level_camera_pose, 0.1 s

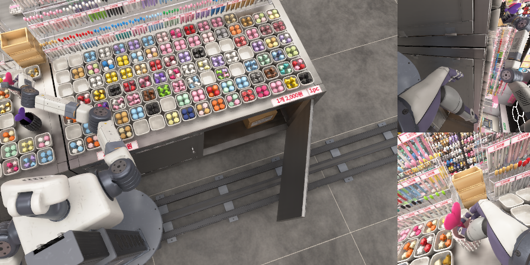R -897 1270 699, -81 57 10, 13 0 99, 2, tips 15 35 124, 16 59 125, 7 44 68, -10 40 60, -21 39 55. L -506 1424 155, 65 -38 66, 41 -55 -72, 96, tips 15 12 123, 21 -106 124, 4 -106 125, -13 -107 122, -28 -104 102. Base. Camera 1992, 0 94 33, 100 0 0
R276817425419557510513500599002t500500500i500500500m500500500r500500500l500500500 L373856289565462566541445428096t500500500i500500500m500500500r500500500l500500500 B500500500

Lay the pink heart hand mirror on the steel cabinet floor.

R276812425419557511513500599000t501508498i501492498m500500498r500501498l500501498
